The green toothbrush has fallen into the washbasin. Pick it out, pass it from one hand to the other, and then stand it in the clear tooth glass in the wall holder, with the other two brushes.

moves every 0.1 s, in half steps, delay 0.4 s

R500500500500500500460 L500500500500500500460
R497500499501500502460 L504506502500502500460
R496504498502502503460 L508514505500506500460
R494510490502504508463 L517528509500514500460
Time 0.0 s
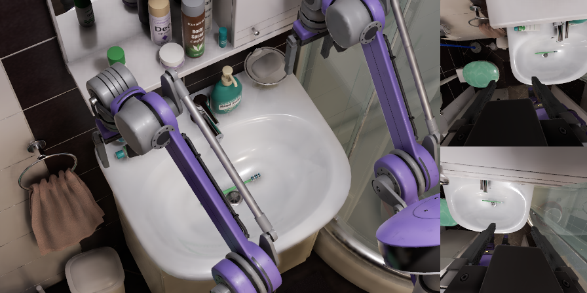C562 R556826474500600500587500548080e598814403 L462829419500600500588500548080e521806349

R490516483505504513500 L527546514500524500469
R485520479508506516500 L536564521500530500500
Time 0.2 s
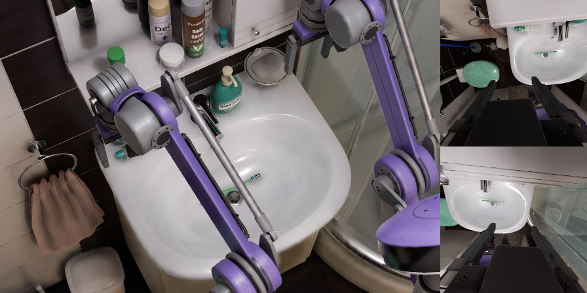C562 R555826474499600500587500548073e599812402 L463829419500600500588500548078e521805348

R481522476510508520500 L540574525500536500500
R480524475510508520500 L543578528500538500500
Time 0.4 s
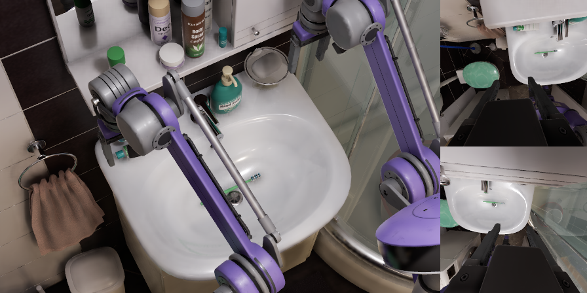C562 R555827473497600501588502547045e603806396 L464832420500600500590500544049e524803347

R480524475511508522500 L545580529500538500500
R478524476511508522500 L544580527500538500500
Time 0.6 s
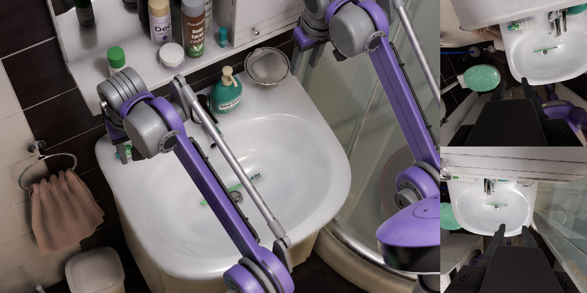C562 R554828472493600503589505546036e605803392 L467837422500600500593500536032e526802345

R480524475508508521500 L544578527500538500500
R479522473508506521500 L543578528500538500500
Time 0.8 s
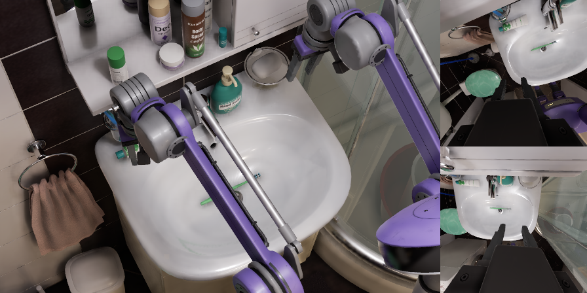C562 R551832468484598508590511543036e613796379 L473848425500600500598500519032e531799341

R480522475511506522500 L543580528500540500500
R481522476511508522500 L544580527499538498500
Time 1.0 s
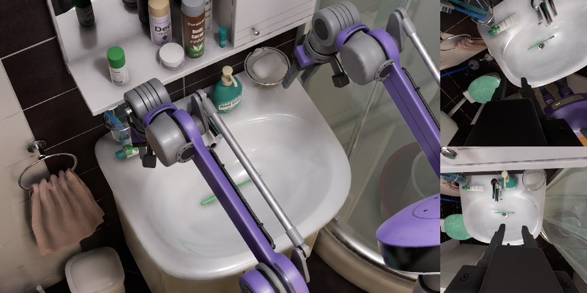C562 R549834465476596513590517541036e617793372 L478857428500600500600500505032e533798341

R480522475508508521500 L544580527499538498500
R480524475508508521500 L543580528500538500500
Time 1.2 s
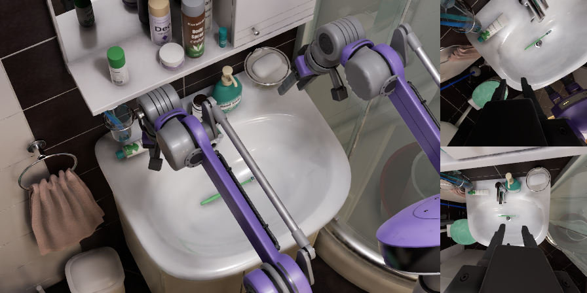C562 R547836463471594516590521539036e619792369 L481863431499600500600501494032e533798341

R481524476510508520500 L543580528502538499500
R481522476511508522500 L544580527502538499500
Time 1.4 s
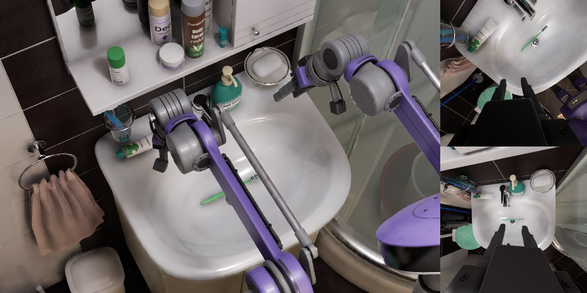C562 R544839460462590522588528538036e625790360 L487874434500600500597500475032e534798342

R480520475509508523500 L544580527500538500500
R482520474508508521500 L539586526500538500500
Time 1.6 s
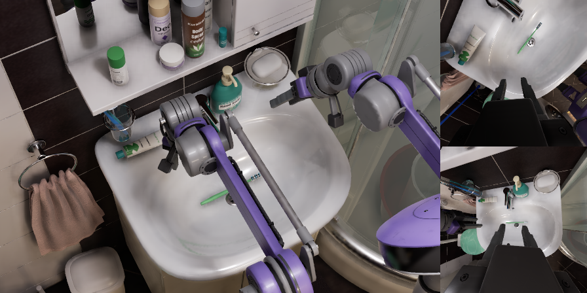C562 R542842457456586526587534536036e628790355 L492883437500600499592500461032e534799345

R483522475510506520500 L534592522500536500500
R482522478510506520500 L530598519500536500500
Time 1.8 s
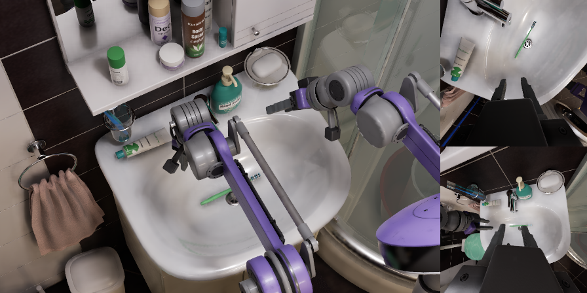C562 R540844455452582529586538535036e630790353 L496890439500600500588500452032e534800346

R483518480509506518500 L526602517500534500500
R488512484505506513500 L524598516499532498500
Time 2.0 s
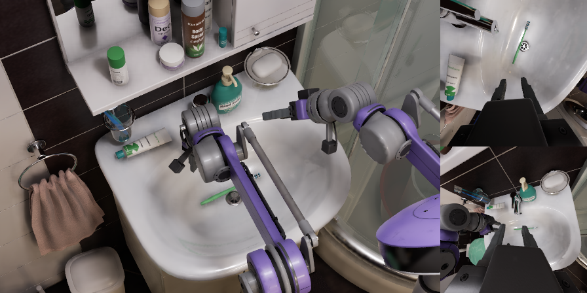C562 R538847452445576535583545533036e635790347 L501901443500600500577500437032e534803352

R493508488502504508500 L520588514499528498500
R497506495500500504500 L515566510500520500500
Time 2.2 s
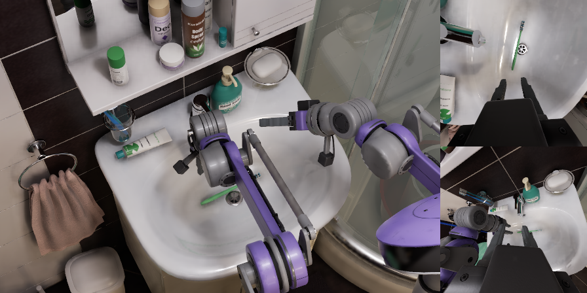C562 R536849450441571538581549533036e637791346 L504909445499600500570500429032e534804354

L510542505500512500500
R500500500500500500500 L504520502500508500500
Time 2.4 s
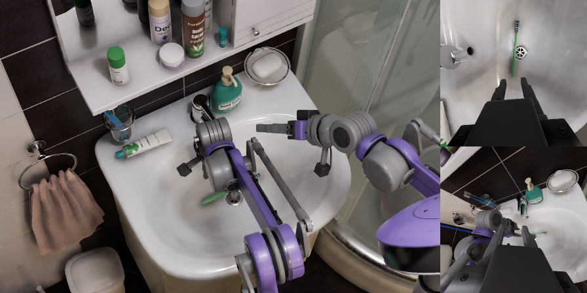C562 R535850448438566542578553533036e639791343 L507921446500600500561500420032e533808359

L501508502
hold
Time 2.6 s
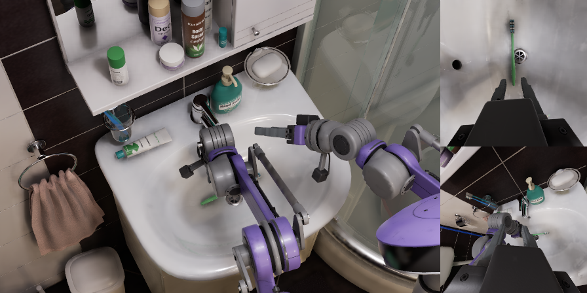C562 R534851447436564543577555533036e641791342 L509931448500600500551500414032e532814366

hold
L500502500
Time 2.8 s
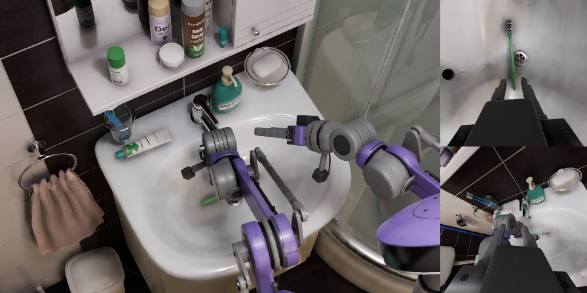C562 R534851447436564543577555533036e641791342 L510934448500600500549500413032e532815367

L500514500
L500526500
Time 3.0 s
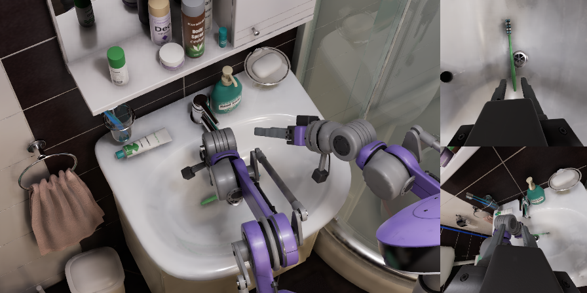C562 R534851447436564543577555533036e641791342 L510934448500600500548500412032e532815368

L501540502
L501546502
L499538503
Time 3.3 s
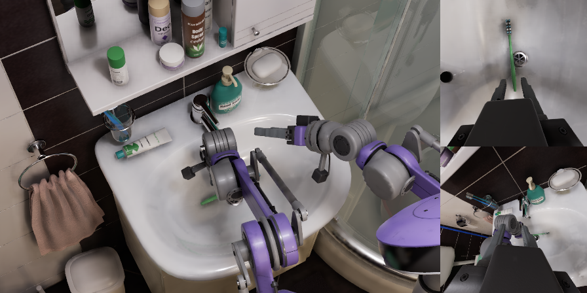C562 R534851447436564543577555533036e641791342 L510935448500600500548500412032e532816368

L500526500
L500512500
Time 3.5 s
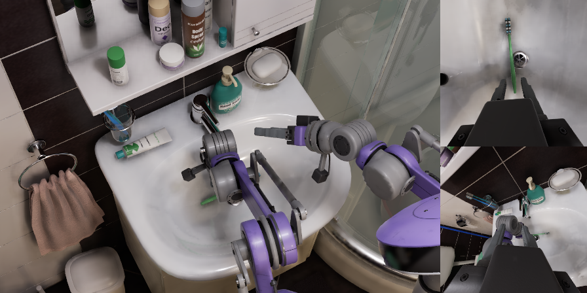C562 R534851447436564543577555533036e641791342 L510938448500600500548500412032e531818370

hold
L500502500500500500468
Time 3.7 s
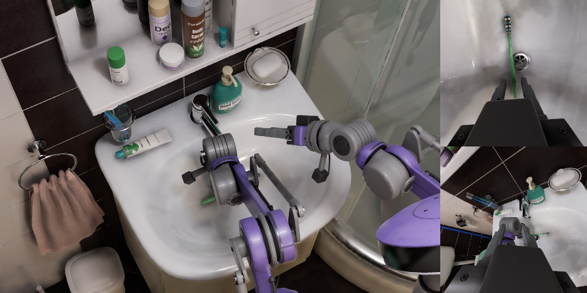C562 R534851447436564543577555533036e641791342 L510943449500600500548500412032e531820372

hold
hold
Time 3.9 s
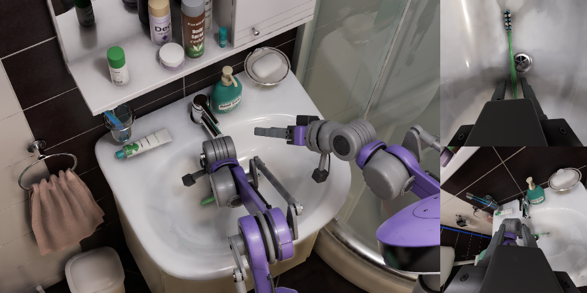C562 R534851447436564543577555533036e641791342 L510946449500600500548500412032e531821373

hold
hold
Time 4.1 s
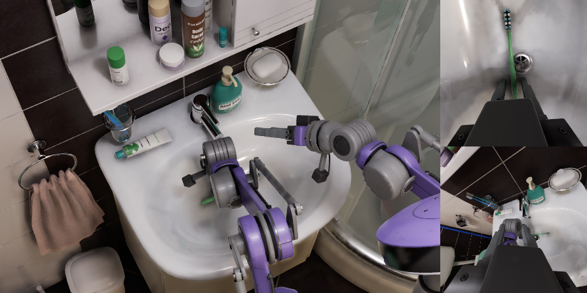C562 R534851447436564543577555533036e641791342 L510945449500600500548500412032e531821373

hold
hold
